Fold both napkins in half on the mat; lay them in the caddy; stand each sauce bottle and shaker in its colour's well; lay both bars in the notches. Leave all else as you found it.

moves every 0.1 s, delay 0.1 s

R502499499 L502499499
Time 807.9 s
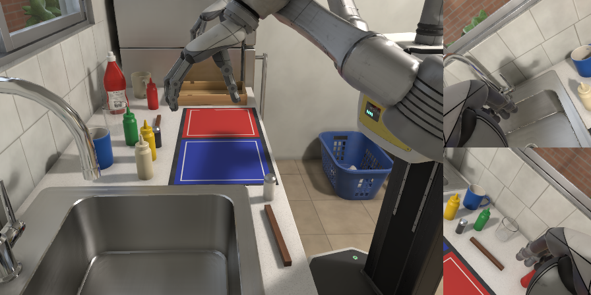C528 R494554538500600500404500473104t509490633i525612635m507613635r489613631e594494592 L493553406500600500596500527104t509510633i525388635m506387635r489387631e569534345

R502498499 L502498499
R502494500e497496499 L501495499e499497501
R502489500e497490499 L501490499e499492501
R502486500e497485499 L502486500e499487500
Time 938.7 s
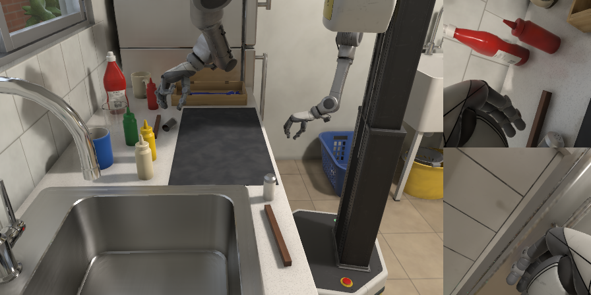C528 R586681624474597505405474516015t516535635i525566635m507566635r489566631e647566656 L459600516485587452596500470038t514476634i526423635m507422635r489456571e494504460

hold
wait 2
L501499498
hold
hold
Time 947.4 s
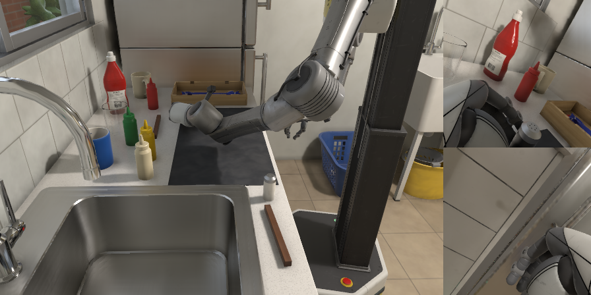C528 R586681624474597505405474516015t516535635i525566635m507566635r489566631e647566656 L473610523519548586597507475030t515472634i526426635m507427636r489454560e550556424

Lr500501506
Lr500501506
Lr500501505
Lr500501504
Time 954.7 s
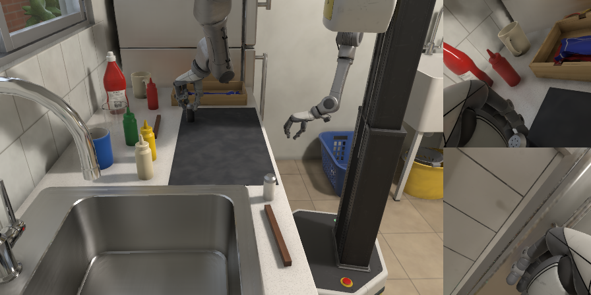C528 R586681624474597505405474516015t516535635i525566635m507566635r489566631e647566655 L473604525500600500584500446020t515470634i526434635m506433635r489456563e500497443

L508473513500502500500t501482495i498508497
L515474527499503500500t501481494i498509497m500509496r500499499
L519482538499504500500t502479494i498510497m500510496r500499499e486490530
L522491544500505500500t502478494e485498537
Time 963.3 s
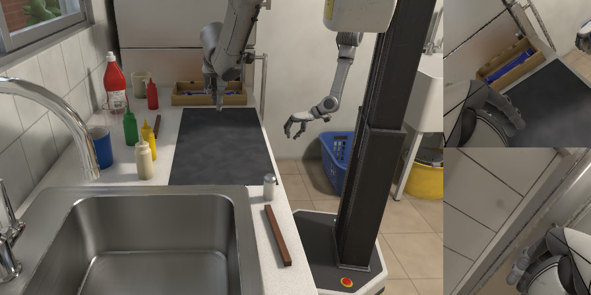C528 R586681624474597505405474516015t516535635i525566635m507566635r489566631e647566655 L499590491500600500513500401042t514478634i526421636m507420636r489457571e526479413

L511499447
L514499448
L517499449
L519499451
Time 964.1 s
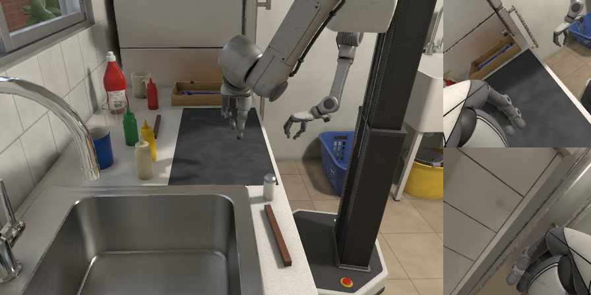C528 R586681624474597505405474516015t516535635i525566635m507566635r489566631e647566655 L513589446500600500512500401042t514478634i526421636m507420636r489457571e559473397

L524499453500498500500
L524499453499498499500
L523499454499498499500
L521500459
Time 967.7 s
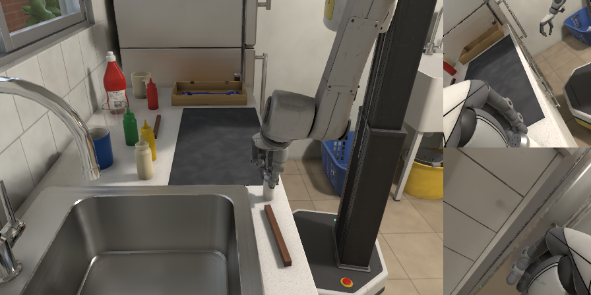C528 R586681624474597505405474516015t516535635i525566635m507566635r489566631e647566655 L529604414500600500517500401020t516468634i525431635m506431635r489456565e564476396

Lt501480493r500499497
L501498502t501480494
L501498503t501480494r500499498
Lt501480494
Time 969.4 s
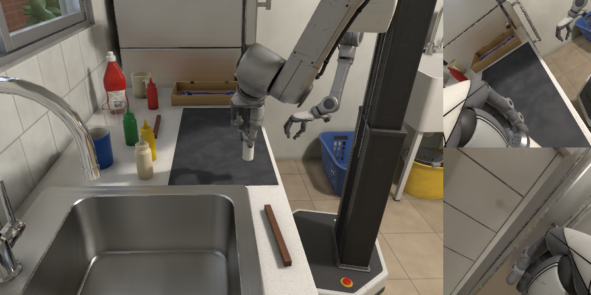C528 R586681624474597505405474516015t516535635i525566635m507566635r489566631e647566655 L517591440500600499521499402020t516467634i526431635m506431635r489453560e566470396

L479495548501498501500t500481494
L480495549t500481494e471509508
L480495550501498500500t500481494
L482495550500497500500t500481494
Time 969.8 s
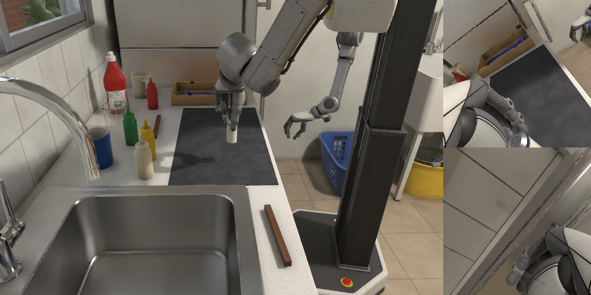C528 R586681624474597505405474516015t516535635i525566635m507566635r489566631e647566655 L506589461500600500523500403020t516467634i526431635m506431635r489453560e555475398

L485496551500498501500t500481494
L487496552501498501500t500481494
L489496552501497500500t500481494
L492496552500496500500t500481494i497512497
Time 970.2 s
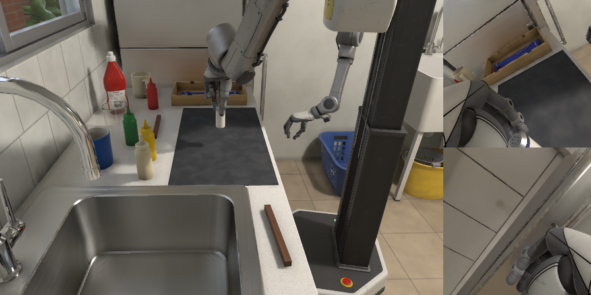C528 R586681624474597505405474516015t516535635i525566635m507566635r489566631e647566655 L499588483501600500527500404020t516467634i526431635m506431635r489453560e538478405

L494497552500497501500t500481493i497512496
L496497553500497501500t500481494
L498497553500496501500t500480494
L501498553501496501500t500480494
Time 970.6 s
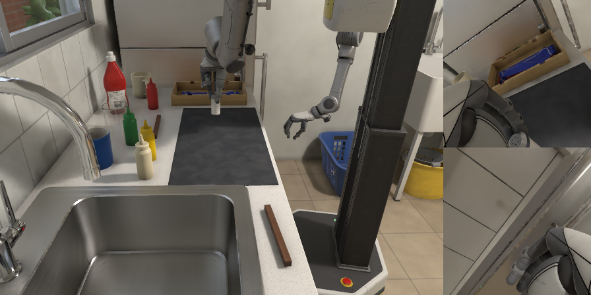C528 R586681624474597505405474516015t516535635i525566635m507566635r489566631e647566655 L496587507500600500532500405020t516468634i525432635m506432635r489453560e520478419

L503498553501496501500t500480494
L505498553500496501500t500480494
L506498552500496500500t500480494
L507498553501496500500t500479494e474509546
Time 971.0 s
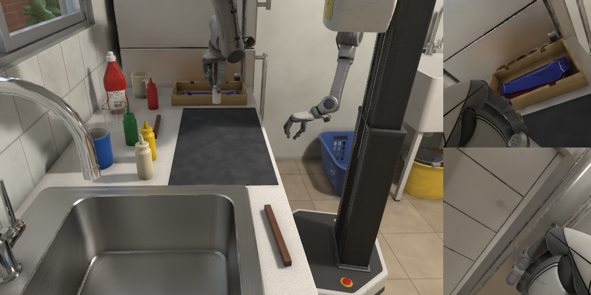C528 R586681624474597505405474516015t516535635i525566635m507566635r489566631e647566655 L496587530500600500538499408020t516468634i525432635m506432635r489453560e505481436

L508498552501496501500t500479493e477509550
L509499552500495501500t499479493e479509551
L509498553500495501500t499480493e482508553
L509498552501496501500t499480493e486506554
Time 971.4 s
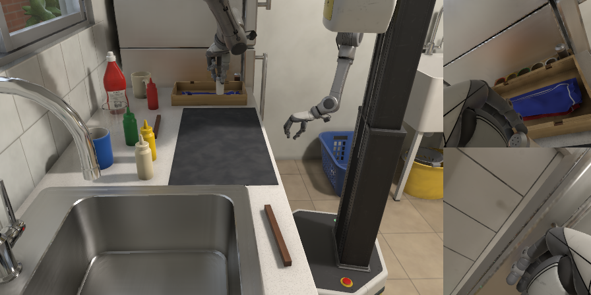C528 R586681624474597505405474516015t516535635i525566635m507566635r489566631e647566656 L499587553501600499545499411020t516468634i525432635m506432635r489453560e494485458

L508498552501496501500t499480493m501508497
L508498552500495501500t499480494
L508499551500495500500t499480494e497505554
L508498551501496500500t499480494e502504553
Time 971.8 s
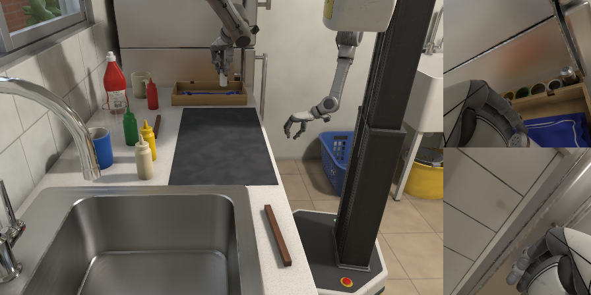C528 R586681624474597505405474516015t516535635i525566635m507566635r489566631e647566655 L502587577501600499551499414020t516468634i525432635m507432635r489453560e489487483

L508498551501496501500t499479494i498511497e504504552
L508498552501496501500t499479493e507506551
L507498550501496501500t499479493e509505550
L507498548501496501500t499480493e512504547
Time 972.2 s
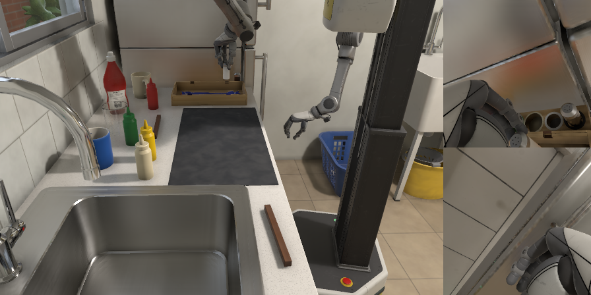C528 R586681624474597505405474516015t516535635i525566635m507566635r489566631e647566655 L505587600501600500556499417020t516468634i525432636m507432635r489453560e490489506

L506501539501496501500t499480493
L504507524t499480493
L502509510501499500500t499480494
L501505501t499480494
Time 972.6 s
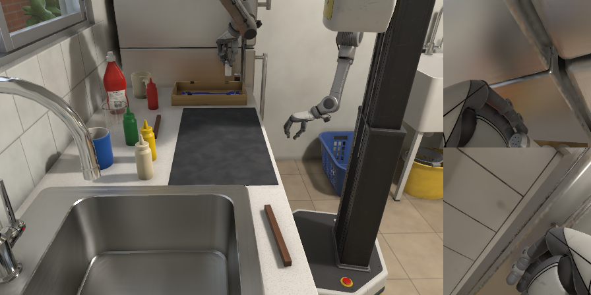C528 R586681624474597505405474516015t516535635i525566635m507566635r489566631e647566655 L507589615500600499560499420020t516468634i525432636m507432635r489453560e495491522

Lt499480494
Lt499480493
Lt499480493
Lt499480493
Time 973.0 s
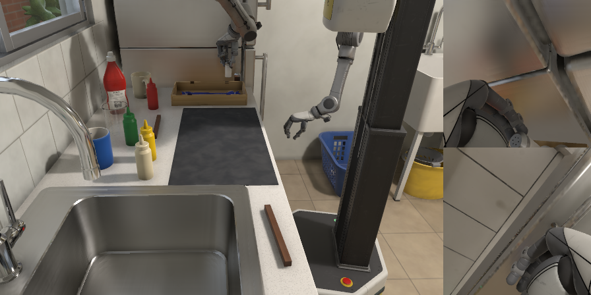C528 R586681624474597505405474516015t516535635i525566635m507566635r489566631e647566655 L507590615500600500560500420020t516468634i525432636m507432635r489453560e495493523

L500499499t499480494
L500499497t498480494
Lt498480494
Lt498480494
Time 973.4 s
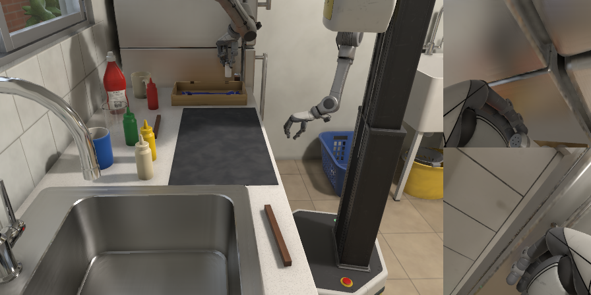C528 R586681624474597505405474516015t516535635i525566635m507566635r489566631e647566655 L507590615500600500560500420020t516468634i525432636m507432635r489453560e495494522

Lt498480494
Lt498480494
L501500499t498480494
L500506500501500501500t498480493
L500512501t498480493
L500514501501500501500t498480494
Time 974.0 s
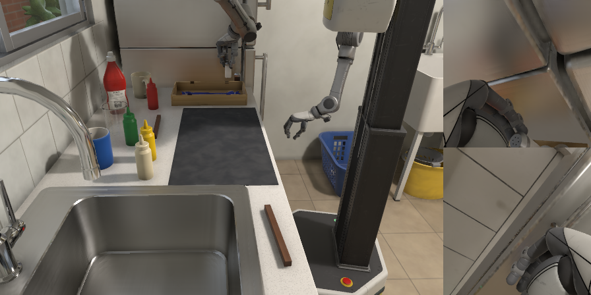C528 R586681624474597505405474516015t516535635i525566635m507566635r489566631e647566655 L507591615500600501560501420020t515468634i525432636m507432635r489453560e495495522

L500513500t498480494e502513501
L501512499501500500500t498480494e502510502
L502512499t498480494
L501513499t498480494
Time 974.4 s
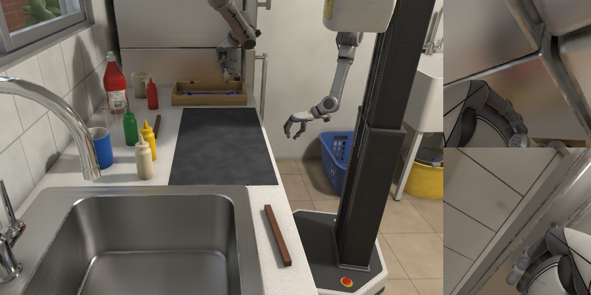C528 R586681624474597505405474516015t516535635i525566635m507566635r489566631e647566655 L506598616499600502560502420020t516468634i525432636m507432635r489453560e496501523

L500512498t498480494
L500507498t498480493
Lt498480493
L501500499t498480494
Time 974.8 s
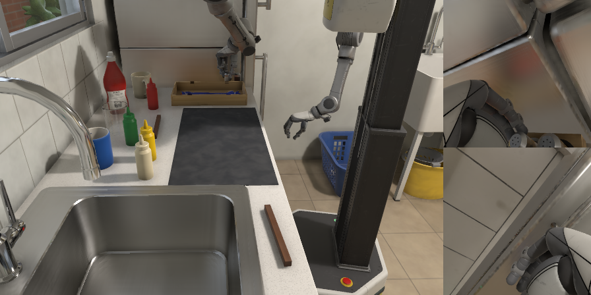C528 R586681624474597505405474516015t516535635i525566635m507566635r489566631e648566655 L506603616499600502560502420020t516468634i525432636m507432635r489453560e496506523

Lt498480494
Lt498484495i499509497m499507497
Lt499494498i500503499m500503499
Lt500501500i500499500m501500500
Lm500499500
Li499499500m500499500
Lt500500499i500499500m500499500
Lt500502500i500497500m500497500
Lt499506500i500492500m500493500r500501503
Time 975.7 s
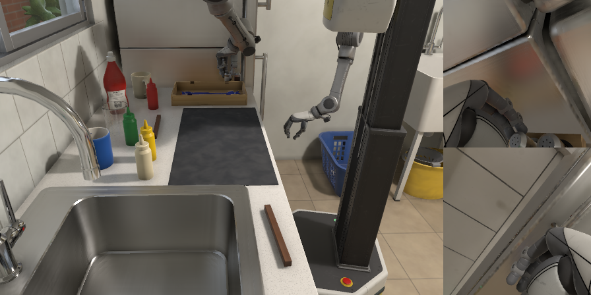C528 R586681624474597505405474516015t516535635i525566635m507566635r489566631e647566655 L506603616499600502560502420024t515470634i526430636m507430635r489453560e496506523

Lt499507500i500492500m500492500r500501505
Lt499504500i500495500m500495500r500501506
Li500499500r500501506
Lr500502505
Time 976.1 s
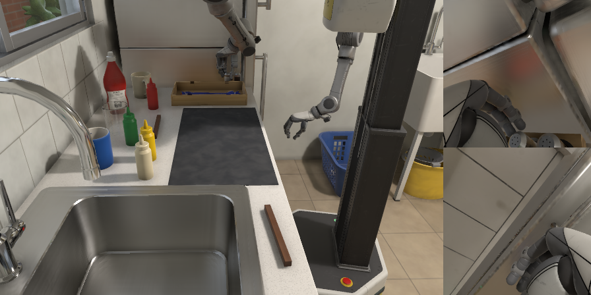C528 R586681624474597505405474516015t516535635i525566635m507566635r489566631e648566655 L506603616499600502560502420039t514477634i526422636m507422635r489454565e496506523

Lr500502504
hold
hold
L501487498
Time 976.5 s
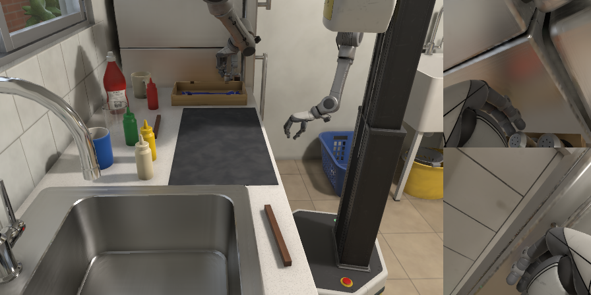C528 R586681624474597505405474516015t516535635i525566635m507566635r489566631e648566655 L506603616499600502560502420039t514477634i526422636m507422635r489457571e496506523

L500476495t500502500i500498500m499498500e496478499
L495474481t499505500i500495500m499495500
L491478465t499507500i500493500m500493500
L487485454e487483460
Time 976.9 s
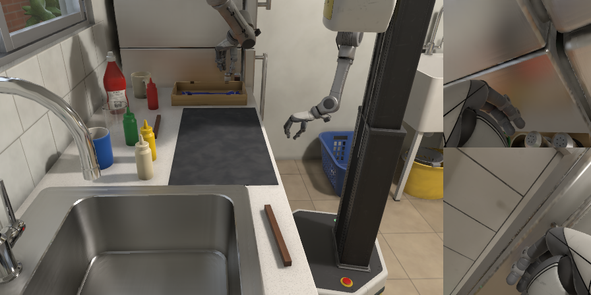C528 R586681624474597504405474516015t516535635i525566635m507566635r489566631e647566655 L505594610499600502560502420046t514480634i526418636m507418635r489457571e494499519

L484492449e489486457
L484496448
L485497448499500499500
L485496448e497490450
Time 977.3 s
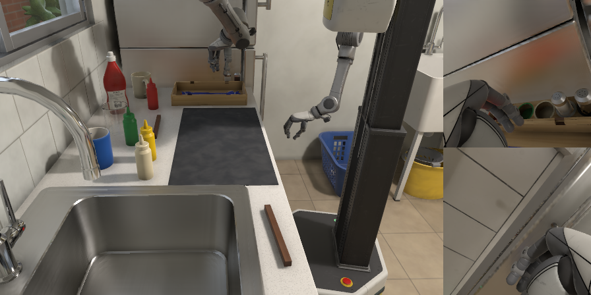C528 R586681624474597505405474516015t516535635i525566635m507566635r489566631e647566655 L498591589499600502560503420053t513484634i526415636m507414635r489457571e489493499

L485496447e500489450
L485496448e502488451
L485496448
L484496448
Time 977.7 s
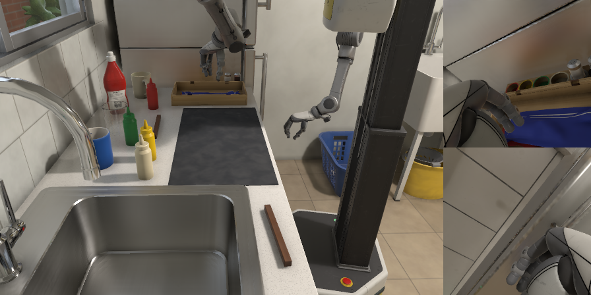C528 R586681624474597505405474516015t516535635i525566635m507566635r489566631e647566655 L491589566499600502560502420053t513484634i526415636m507414635r489457571e489489477

L484496448e512488451
L485496448
L485496449
L485496449
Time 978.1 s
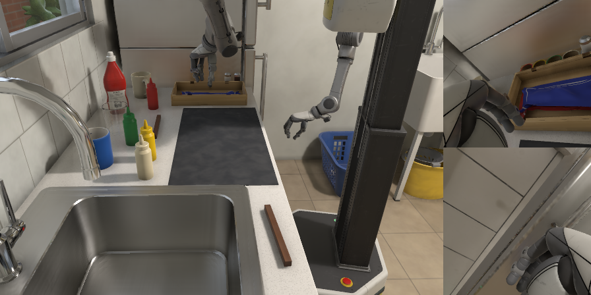C528 R586681624474597505405474516015t516535635i525566635m507566635r489566631e647566655 L484587544499600502560502420053t513484634i526415636m507414635r489457571e495485454

L485496448e521487462
L484495448499500500500e522485465
L484495449
L485496450
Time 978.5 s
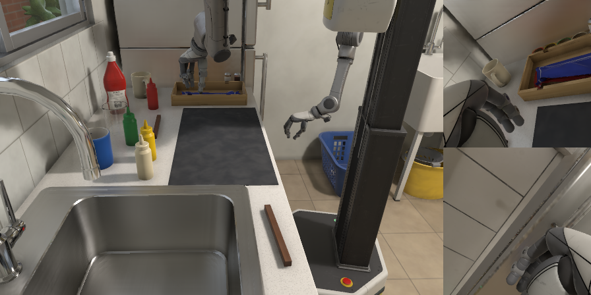C528 R586681624474597505405474516015t516535635i525566635m507566635r489566631e647566655 L477585521499600501560501420053t513484634i526415636m507414635r489457571e505480436

L485496450
L485496449
L485495449
L484495449
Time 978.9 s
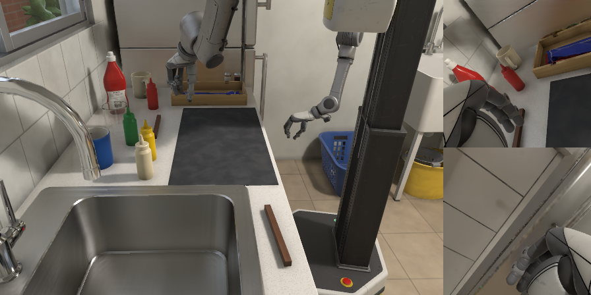C528 R586681624474597505405474516015t516535635i525566635m507566635r489566631e647566655 L471584498499600501560501420053t513484634i526415636m507414635r489457571e517478421

L484496450
L485496450
L485495450
L485495450
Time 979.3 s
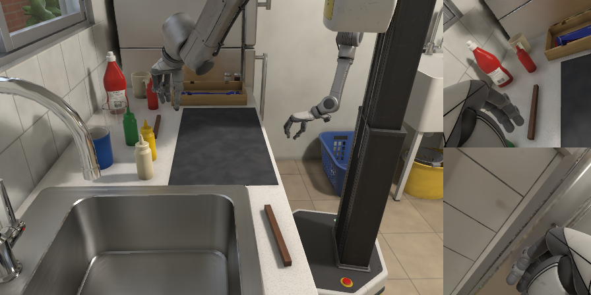C528 R586681624474597505405474516015t516535635i525566635m507566635r489566631e647566655 L464582476499600501560501420053t513484634i526415636m507414635r489457571e527476413

L485495449499500499500
L485495449
L485495450
L486496453
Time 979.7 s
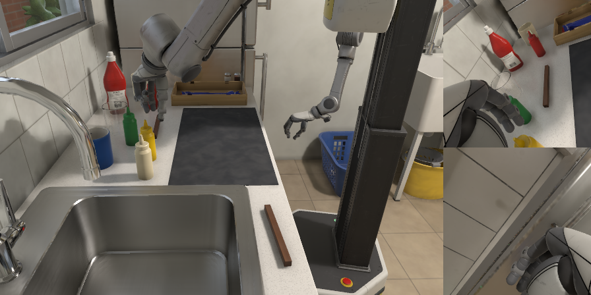C528 R586681624474597505405474516015t516535635i525566635m507566635r489566631e647566655 L457580453500600501560501420053t513484634i526415636m507414635r489457571e532475409

L487497457
L491501469
L495506483
L498505493
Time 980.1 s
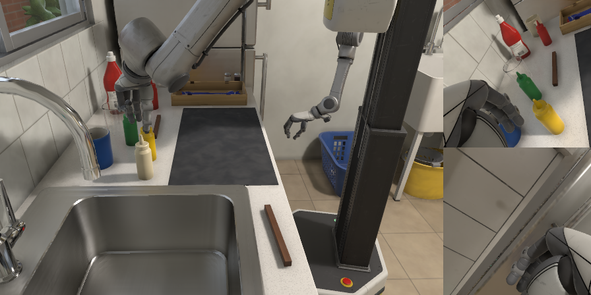C528 R586681624474597505405474516015t516535635i525566635m507566635r489566631e647566655 L452580436500600501560501420053t513484634i526415636m507414635r489457571e533478408

hold
hold
hold
hold
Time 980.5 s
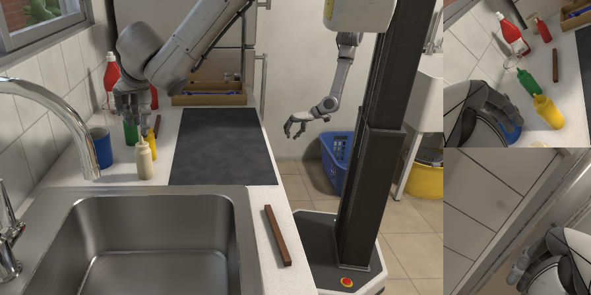C528 R586681624474597505405474516015t516535635i525566635m507566635r489566631e647566655 L451582435500600501560500420053t513484634i526415636m507414635r489457571e532479409

hold
L501498502
hold
L502498502
L502499501
